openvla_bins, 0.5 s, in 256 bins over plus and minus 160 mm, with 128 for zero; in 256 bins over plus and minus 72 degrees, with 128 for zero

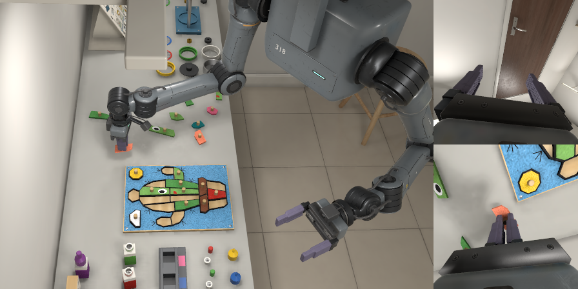R -316 2 1815, -8 65 76, -12 75 -65, 11. L 177 216 1253, -87 35 -35, 49 69 -54, 94. Base. Camera 1470, 8 -65 -75

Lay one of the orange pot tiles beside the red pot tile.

222 173 99 128 127 128 0 128 128 128 128 128 128 255 128 128 128
